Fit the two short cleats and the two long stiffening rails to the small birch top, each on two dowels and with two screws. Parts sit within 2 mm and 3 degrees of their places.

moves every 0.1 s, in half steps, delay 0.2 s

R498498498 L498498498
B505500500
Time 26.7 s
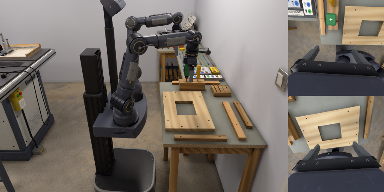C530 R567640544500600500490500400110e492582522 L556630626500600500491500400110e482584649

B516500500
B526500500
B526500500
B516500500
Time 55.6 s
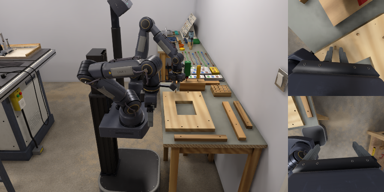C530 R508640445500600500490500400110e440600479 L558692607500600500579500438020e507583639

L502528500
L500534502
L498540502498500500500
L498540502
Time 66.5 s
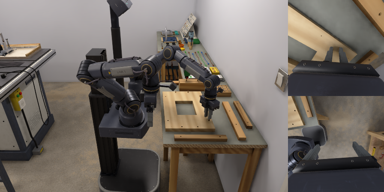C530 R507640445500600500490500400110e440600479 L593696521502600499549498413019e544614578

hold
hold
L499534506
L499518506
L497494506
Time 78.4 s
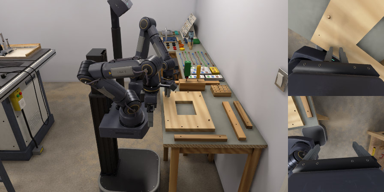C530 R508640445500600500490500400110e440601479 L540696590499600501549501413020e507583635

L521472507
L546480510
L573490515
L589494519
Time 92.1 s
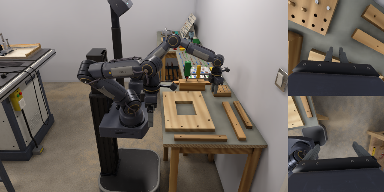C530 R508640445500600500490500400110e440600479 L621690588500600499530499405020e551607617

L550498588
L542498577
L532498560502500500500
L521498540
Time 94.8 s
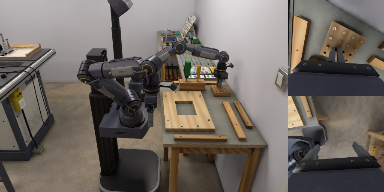C530 R508640445500600500490500400110e440600479 L637695617500600500530500405006e561620627

L498460500
L489462489
L472470467
L454482443500502500500
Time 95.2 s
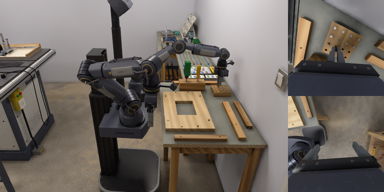C530 R508640445500600500490500400110e440600479 L637689617500600500530500405006e560619626

L442490427500504500500
L435496418500504500500
L433498416500504500500
L430500412500506500500e469468482
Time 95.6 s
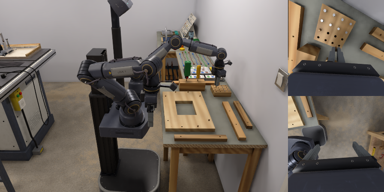C530 R508640445500600500490500400110e440600479 L627685604500600500528500404006e554610623

L433500416498506500500e473474481
L433498416498504500500e475476475
L430498412500504500500
L432498412500506500500
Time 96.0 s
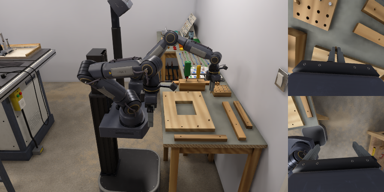C530 R508640445500600500490500400110e440600479 L613685585500600500525500403006e547602619

L432500414
L430498414498504502500
L433498416500506500500
L432498414500506500500
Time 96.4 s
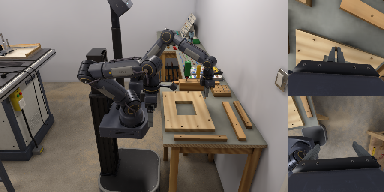C530 R508640445500600500490500400110e440600479 L598685565500600500522500402006e542598611

L430500412500504500500
L433498416498504500500
L430498414498506500500
L435498418
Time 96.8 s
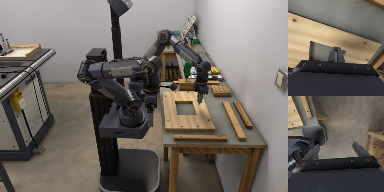C530 R508640445500600500490500400110e440600479 L584685546500600501518500402006e537597602

L432498414500504500500
L433500416500506500500
L432500414498506500500
L435502418498504500500
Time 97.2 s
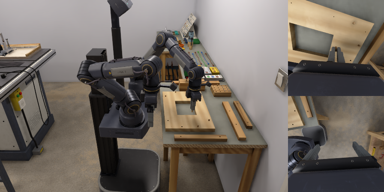C530 R508640445500600500490500400110e440600479 L570685527500600501514500401006e533597591

L438504423500504500500
L450510438
L464518458498502500500
L481518480
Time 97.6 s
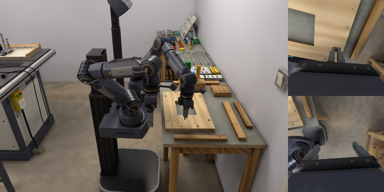C530 R508640445500600500490500400110e440600479 L556686510500600501511501401006e528601579

L493508495
hold
hold
hold
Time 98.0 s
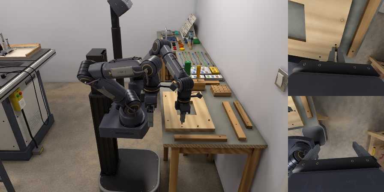C530 R508640445500600500490500400110e440600479 L553689505500600500511500401006e527603574

L501508504
L501516504
L501518504
L501514504
L498514502
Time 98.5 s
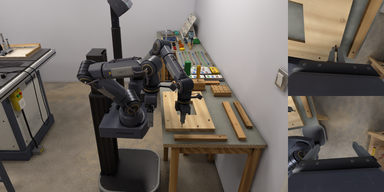C530 R508640445500600500490500400110e440600479 L553691505500600500511500401006e527604574

L498512502
L498514502
L498516502
L500514502
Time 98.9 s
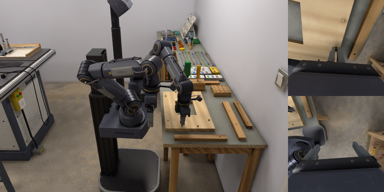C530 R508640445500600500490500400110e440600479 L553694505500600500511500401006e528605573

hold
hold
L498508502500500500514
hold
hold
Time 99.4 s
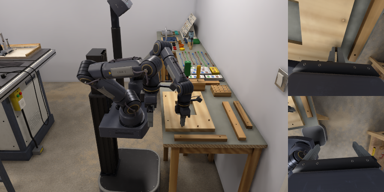C530 R508640445500600500490500400110e440600479 L553696505500600500511500401006e528605573

L498506502
hold
hold
L498494502
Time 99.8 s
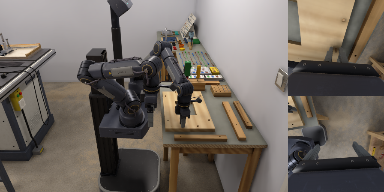C530 R508640445500600500490500400110e440600479 L553697505500600500511500401020e528606572

L498482502
L499468504
L496474515
L495492525
L497512521
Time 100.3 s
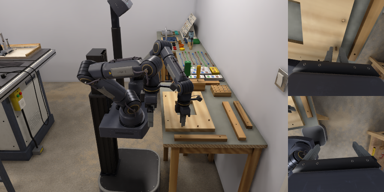C530 R508640445500600500490500400110e440600479 L553693506500600500511500401020e528604574

L499526508
L498534502
L499546504e514518486
L499548504e514520486
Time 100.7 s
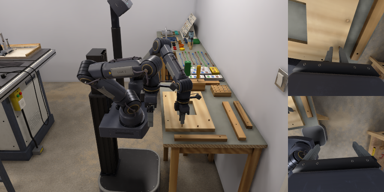C530 R508640445500600500490500400110e440600479 L553694509500600499511499401020e527602576

L499548506504500501500
L497546506
hold
L497544508
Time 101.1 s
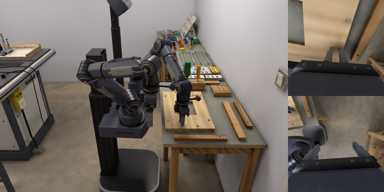C530 R507640445500600500490500400110e440600479 L553696508501600497511497401020e529603576

hold
L497542508
L497530508
L497516508
L497492508
L502470514
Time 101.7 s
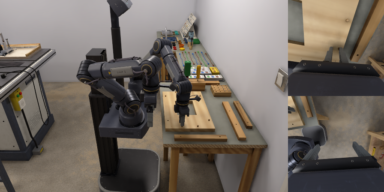C530 R508640445500600500490500400110e440600479 L553696508501600497511497401021e529603576

L520464532
L538474558
L554488576
L561494585
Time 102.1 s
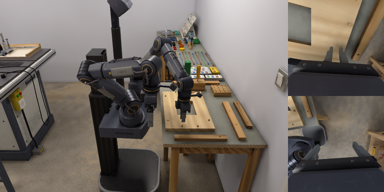C530 R508640445500600500490500400110e440600479 L556691513500600500511500401020e528601578

L566498592
L564498590
L564498590
L564498592
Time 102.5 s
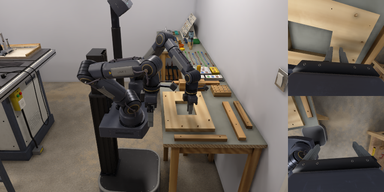C530 R508640445500600500490500400110e440600479 L569690531500600500511500401020e533597591

L564498590
L564498588
L564498588
L564498592
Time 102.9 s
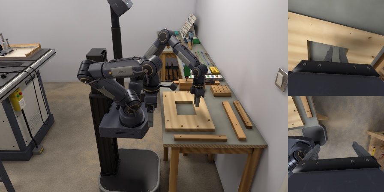C530 R508640445500600500490500400110e440600479 L583690550500600500511500401020e537596603

L562500591
L562498589
L564498588
L564498590
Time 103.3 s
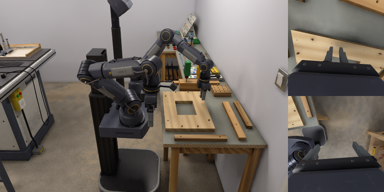C530 R508640445500600500490500400110e440600479 L597690570500600500511500401020e541597612

L562498589
L564498592
L564498590e531530534
L564500590e532536532
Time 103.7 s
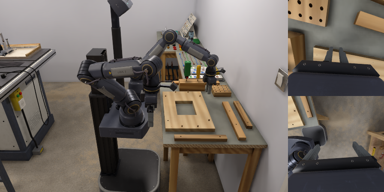C530 R508640445500600500490500400110e440600479 L611690589500600499511499401020e545601620

L564500588e532538526
L562498587e535542524
L559498583
L554498576502500500500
